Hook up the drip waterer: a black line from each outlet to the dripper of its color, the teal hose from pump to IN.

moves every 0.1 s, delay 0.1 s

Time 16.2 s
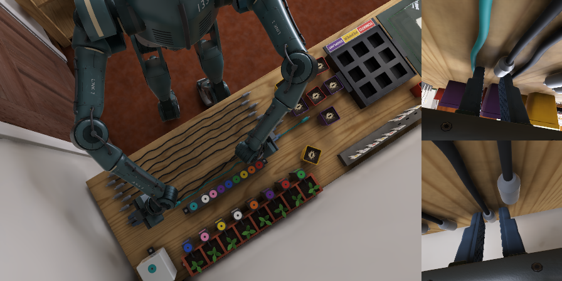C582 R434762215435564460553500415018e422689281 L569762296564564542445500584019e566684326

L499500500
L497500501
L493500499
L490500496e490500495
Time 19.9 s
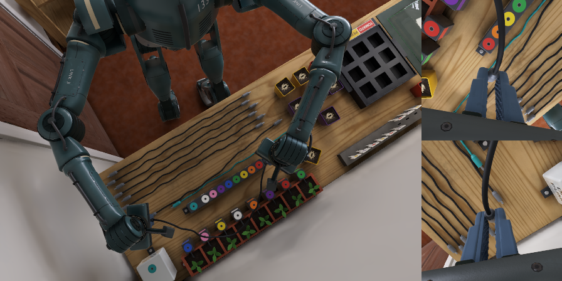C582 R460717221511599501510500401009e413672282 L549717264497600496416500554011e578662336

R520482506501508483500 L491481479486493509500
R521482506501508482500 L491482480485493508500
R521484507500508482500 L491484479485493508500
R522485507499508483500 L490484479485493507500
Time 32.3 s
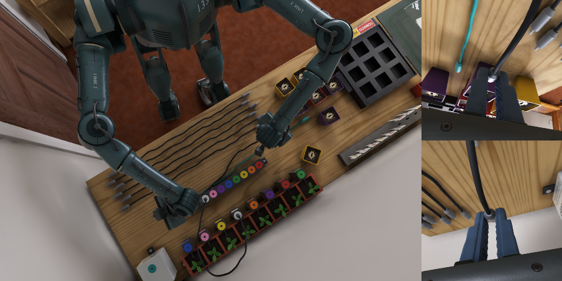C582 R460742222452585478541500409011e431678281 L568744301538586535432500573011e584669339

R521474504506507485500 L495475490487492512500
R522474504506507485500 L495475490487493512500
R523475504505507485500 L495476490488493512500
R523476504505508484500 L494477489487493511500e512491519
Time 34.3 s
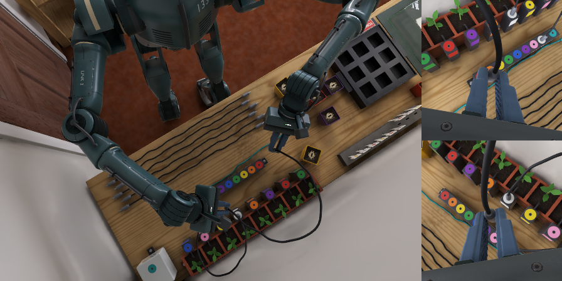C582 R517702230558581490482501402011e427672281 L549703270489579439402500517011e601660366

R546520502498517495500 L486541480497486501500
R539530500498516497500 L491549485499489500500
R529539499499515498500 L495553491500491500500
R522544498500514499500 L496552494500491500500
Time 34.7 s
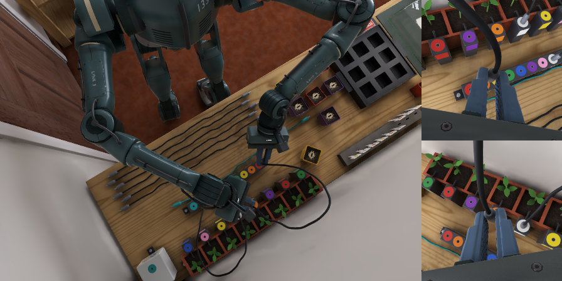C582 R535712231559577474459500409011e437674282 L544721262501577436400500499011e595664353

R515545497500512500500 L498549496500492500500e492522484
R509539497499508500500 L499541497500495500500e492518487
R504530498500505500500 L500532499500497500500
R503520499500502500500e505507502 L500522499
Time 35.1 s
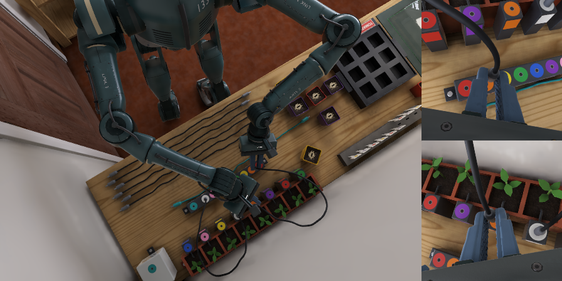C582 R541730230554576465446500416011e444682283 L543741260507576436401500489011e591673346

R501511499e503502501 L500512500
hold
hold
hold
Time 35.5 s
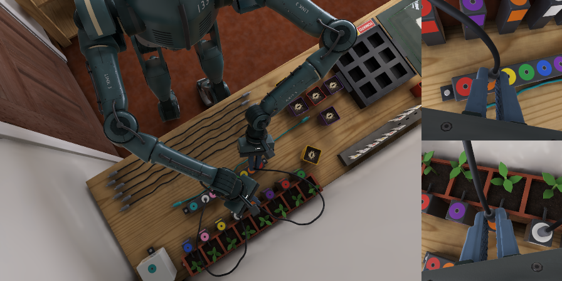C582 R541734229554576465445500416011e446684283 L543745260508576436401500488011e590677345

R500506500 L500506499
R500511499 L500512499
R500512499 L500513500
R500509500 L500510500
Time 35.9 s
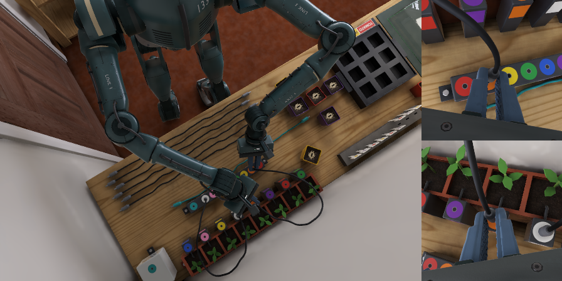C582 R541737229554577465445500416011e446685284 L543748260508576436401500489011e590679344

R500508500 L500509500
R500509500 L500509500501500500500
R500509500 L501509500
R500510501501500501500 L500509500
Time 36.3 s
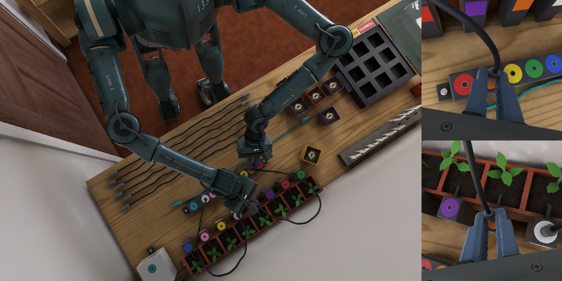C582 R541740229554576464445500416011e447687284 L543752260508577436401500489011e590681344

R500513501502500502500 L500513500502500501500
R500516501502500503500 L500515500503500501500e496501495
R499519501503500503500 L500518500504500501500e496502496
R499522501 L500521501505500500500
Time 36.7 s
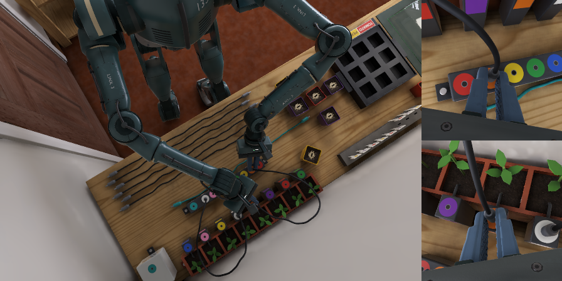C582 R541741229553576464445499417011e447688284 L543753260508576436401500488011e589682343

R499524502504499504500 L500523501
R498525502 L500522502
R498523502 L500523503
R497523503
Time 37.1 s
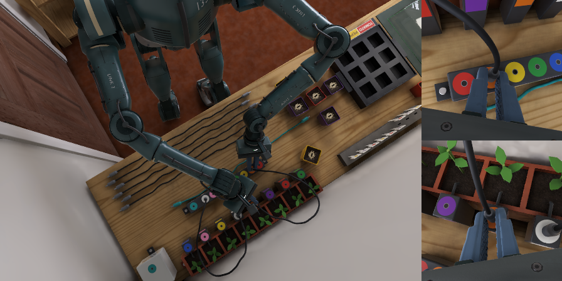C582 R541742229554576464445500416011e448689284 L543754260508576436401501488011e589683343

L500523504
R496523504 L500523505
R495523504
L500523506507500502500
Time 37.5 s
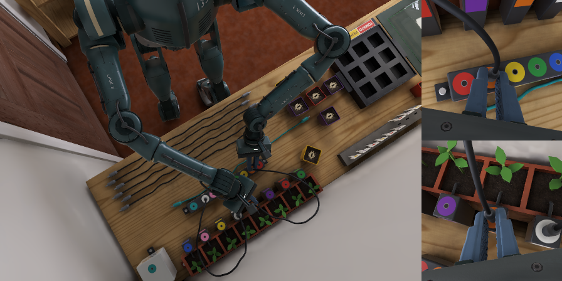C582 R541742229554576464445500416011e447689284 L543754260508576435401501488011e589683343

hold
hold
R497517503503500504500 L500516503505500501500
R499510502502500503500 L500510501504500501500
R500505501502500502500 L500505500503500501500
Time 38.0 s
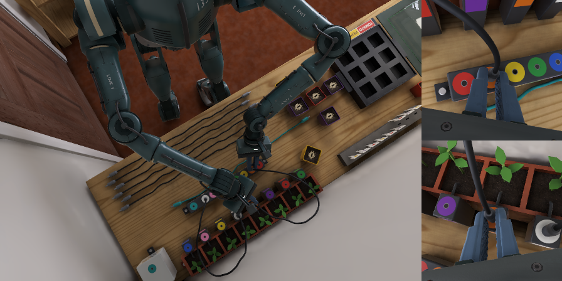C582 R541742229555576464445500416011e447689284 L543754260508576435401500488011e589683343

R500501501501500501511 L500500500501500501511
R500500501 L500499500
R500498500
hold
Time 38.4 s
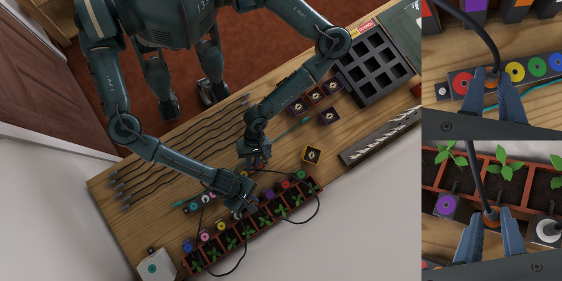C582 R541742229554576464445500416022e446689284 L543754260508576436401500488020e590683343

R499498501 L500499501
R493490504 L500490507
R486478508e477481494 L499478515e509485510
R477467512e468474493 L497467523e511479514
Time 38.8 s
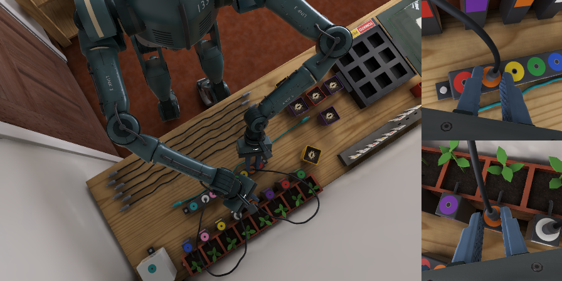C582 R540740230554577465445500416022e445687283 L543752261507577436401500488022e590682344

R471461514e463472494 L497462528e513477518
R467461514502498502500 L498463528503503500500e512475520
R466462513503496504500 L499466526507506500500
R465467510505493508500 L500474520511508500500
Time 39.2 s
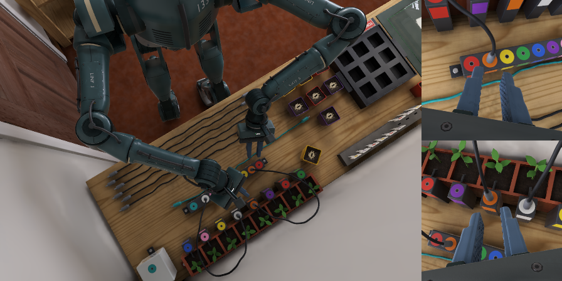C582 R529725235553577466446500416022e430676281 L542737272506577437401500490022e595672352

R464472508507491512500 L500481515514510500500
R465477506508489514500 L500485512515511500500
R466481504507489514508 L500487512515511499508
R464484502507488514500 L500487512515511498500
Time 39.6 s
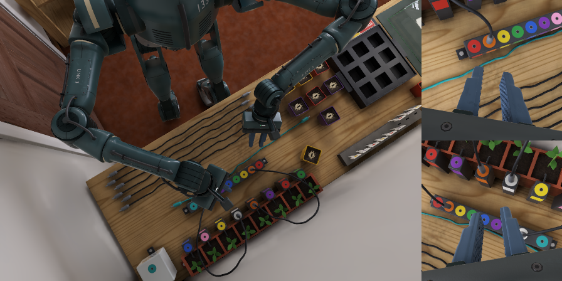C582 R514712239544587478456500410022e421669282 L542727280498588452400500503022e597664357

R462488500506489515500e498488503 L500487513515511498500
R462493498505489515500e499488503 L501488513515510498500
R462496497505489515500 L502488514514511497500
R462500495504489515500 L503491515514511496500
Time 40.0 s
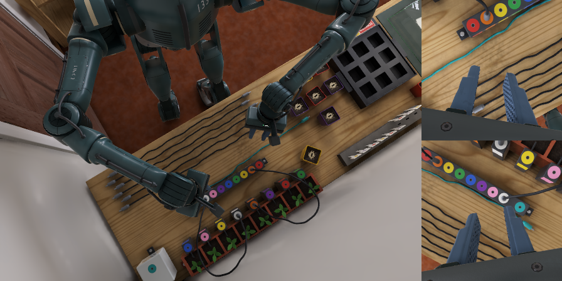C582 R498707239527596492472500404030e420664283 L542722285495596473402500519030e595660356

R462502494503489515500 L504493516514511496500
R462504495502489516500 L506497515514510495500
R462506495502490516500 L508503515514510495500
R462509494501490516500 L509508515514511494500
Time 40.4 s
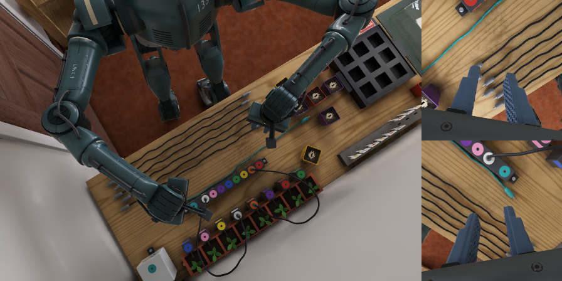C582 R482707237506600499488500401030e420663283 L544718292498600494406500534030e593658353

R462511493501489516500e496498501 L509511513513511493500e491499490
R464513494500489516500e495498501 L507514511513510493500e489500487
R465514494499489515500e492500501 L507515509513510493500
R466517494499489515500e492503500 L507517508512511492500
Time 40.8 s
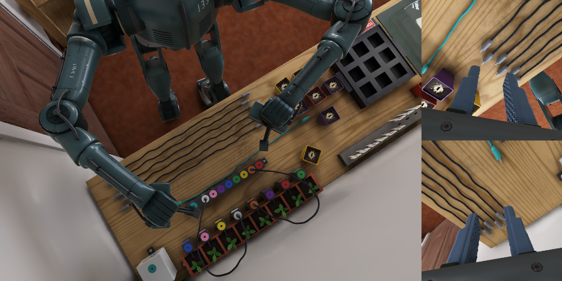C582 R466711234483599500504500400030e418662283 L547722297507599514413500549030e589658349

R466519493498489515500e491504500 L506517507512511491500
R467521493497489516500 L505518506512511491500
R469522493497489515500 L505518505511510491500
R470523494496489515500 L505518504511511490500
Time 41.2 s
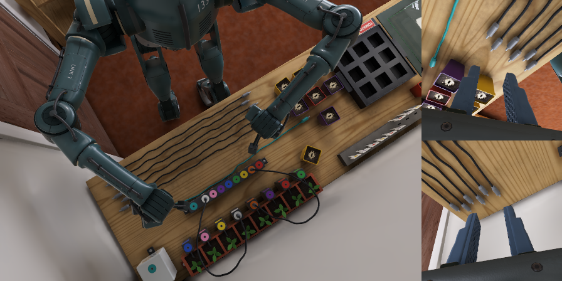C582 R451719232462592492520500402030e414664283 L550729300522593529421499562030e584661342

R471525494495489515500 L504518504510511489500
R472526494495489514500 L503519504510511489500
R473527494495490514500 L503519503510510489500
R474530495494490514500e495509499 L503519503509510489500
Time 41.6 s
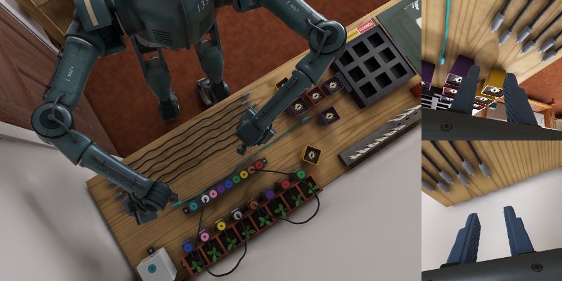C582 R439730229446581479536500407030e410667283 L552737302541583538432500574030e576665334

R476533495493490513500e496510499 L502519502508510489500
R481534496494491510500e498515498 L502521502507510490500
R485535497496494507500e496525498 L501522502506508491500
R491529498498497504500e496524499 L501521501504505494500
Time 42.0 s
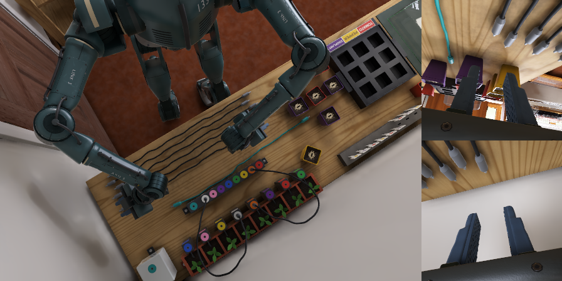C582 R428744227436567464549500413030e408673283 L553745303560569541444500583030e567671328

R495521499e500515499 L500518500
R499511500 L500510500
L500504500
hold
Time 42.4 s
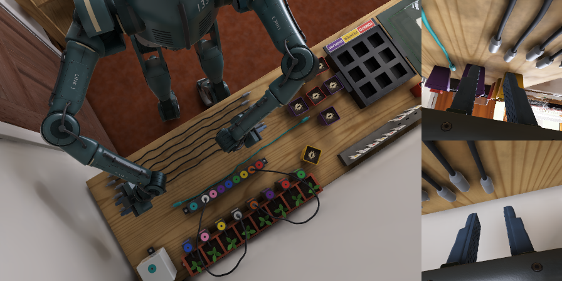C582 R426753226434564461552500414030e407680282 L553752303565564540448499585030e563676325

hold
R502506499500500500487 L501507499500501499489
R504513498 L501514498
R504517498500499500500 L501517497
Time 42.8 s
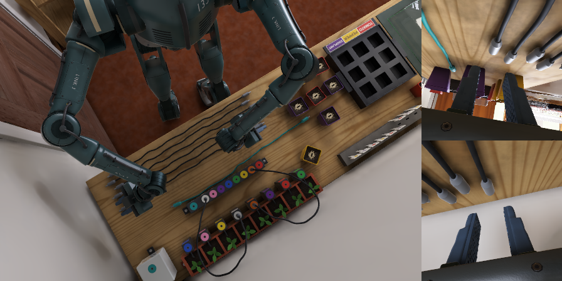C582 R426754226434564461551500414027e408680282 L553754303566564540448500586024e563677325

R502515499 L501516498
R500513500 L501514499
R500509500 L500510500
R500506500 L500506500
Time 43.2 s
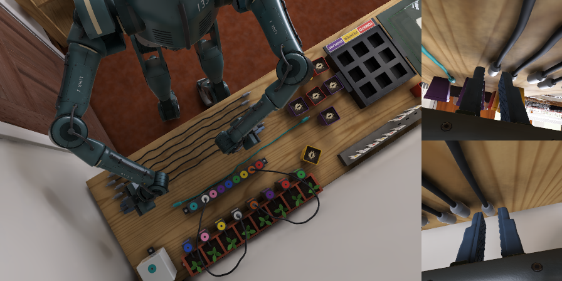C582 R427761226435564460552500415017e410684282 L554760302566564540449500586019e562682324

R500504500 L500504500
hold
hold
R501501500500500500483 L500502500500500501481
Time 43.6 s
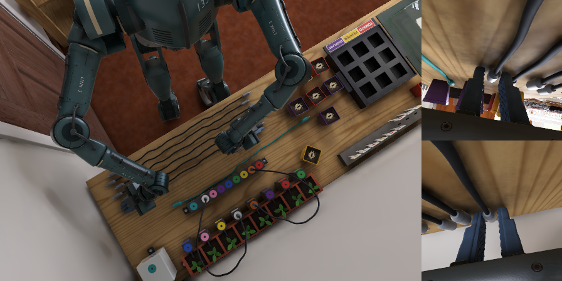C582 R427762226435564460552500415017e411685282 L554762302566564540449500586019e561683324

hold
hold
L500502501500500500500
hold
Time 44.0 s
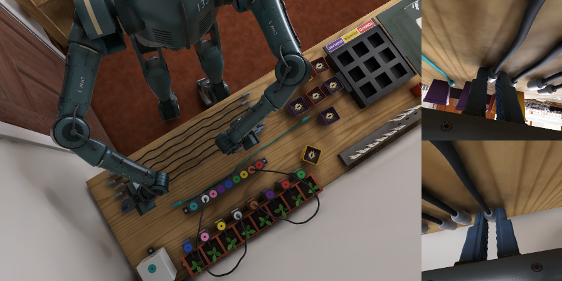C582 R427762226434564460552500415011e411685282 L554762302566564539449500586011e561683324

hold
R504490500502501497500 L498491499498498504500
R507478501504503494500 L496480496496497508500e511478505
R511468501506505490500 L495472494493495511500e517472509
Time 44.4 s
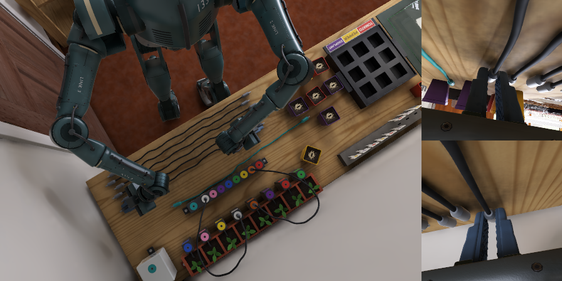C582 R428759226436566462551500414011e410685282 L553759302563567539447500585011e562682324

R513467501507507487500 L495471494491493513500
R516468499507508485500e495483502 L496472492490492514500
R518469498507508485500e500484501 L497473491490491514500
R519471498507507485500 L497475491490492513500
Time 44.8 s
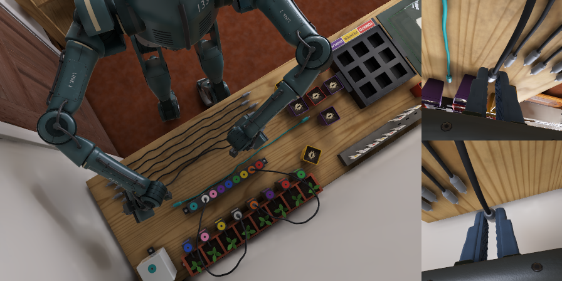C582 R434746226447581475542500409011e407677283 L551747299545582534439501579011e571671330

R520473497506507485500 L497475491489492513500
R520474496506507485500 L497475490488492513500
R521475496505507485500 L497476490488492513500
R522475495505508484500 L497476489487492513500
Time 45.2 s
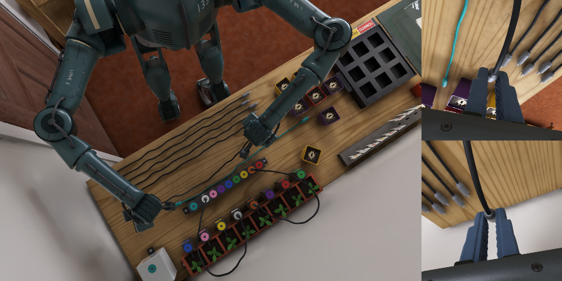C582 R443734224464593488532500405011e408673283 L550737295525594523430501571011e581666338

R523477495505508484500 L498477489487492512500
R523478495504507484500 L498477489487492511500
R523478494503507484500 L497478488487492511500e515494519
R523479494503507484500 L497478488486492511500e513494518
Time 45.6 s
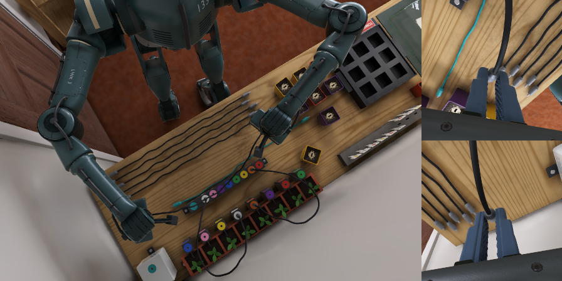C582 R452724222486599497521500402011e412671282 L549727290506600506422500562011e589663346

R524480494503507484500 L497479488486492510500
R525481495502508484500 L497479487486492510500
R524481495501508484500 L497480487486492510500
R524482495501507483500 L497481487485492509500
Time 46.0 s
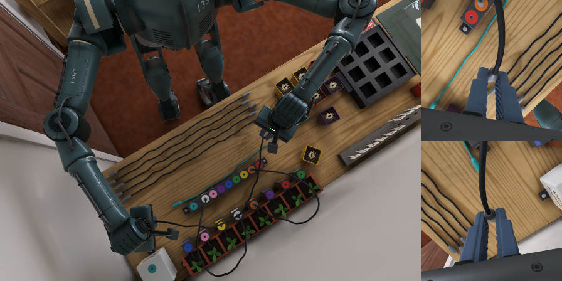C582 R463715220510599501510500401011e417670282 L547718285491598485415500552011e594662354

R525483495501507483500 L496482487485493508500
R525484495500507484500e501497500 L495482486484493508500
R526485495500508484500 L495482486484492508500
R526487495499508483500 L494483485485491507500
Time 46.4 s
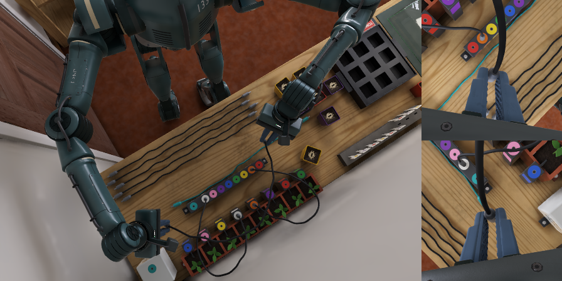C582 R473708218534594500500500400011e418670282 L546711279483591462409500542011e599663361

R527489495499508483500 L492483482486489506500e500494503
R530490496499509485500 L489486476488487504500
R536492496498510486500 L487490472491484503500
R543498496498513489500 L486506471494483502500
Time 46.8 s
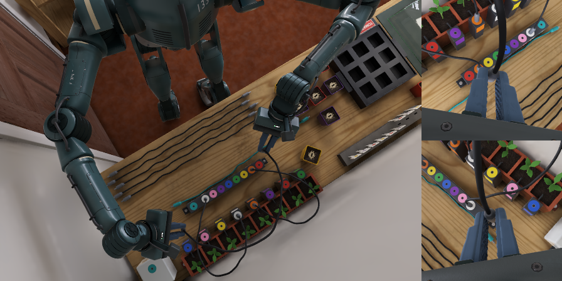C582 R486703216554584493486500401011e416672282 L542704270485580442403500525011e599661362

R546506496498516493500 L486524472496484501500
R543519496498516496500 L490540478497486500500
R537531496498516496500e513509497 L494549485499488500500
R528541496499516497500 L496554490500490501500
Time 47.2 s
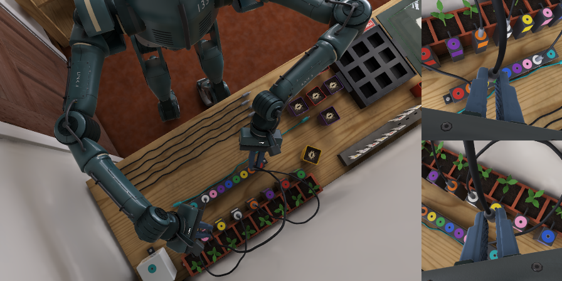C582 R504708214559578478465500406011e421675281 L537715259498576435400500503011e591662349

R519544496500514499500 L498554493500491501500e490525482
R512544497500511500500 L499551496500492500500e490522485
R508540497500508500500 L499543497500494500500
R504530498500505500500 L500532499
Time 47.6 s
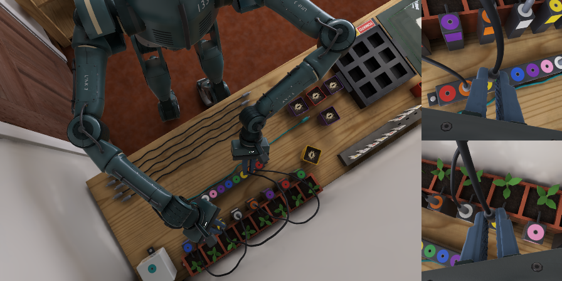C582 R512726213555577467448500415011e425681280 L536738256506576436400500491011e586672341

R502520499 L501522499500499500500
R501510500 L500511500
hold
L500500500
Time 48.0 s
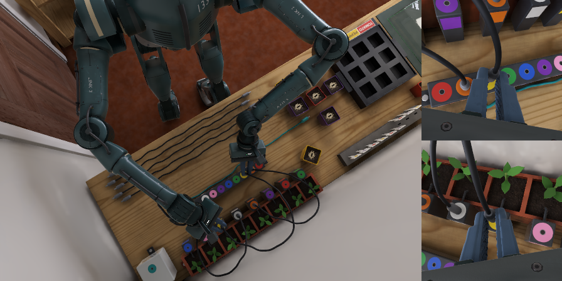C582 R513734212554577465445501416011e427685281 L536746256507576436401500489011e585678339

hold
L500500500
hold
hold
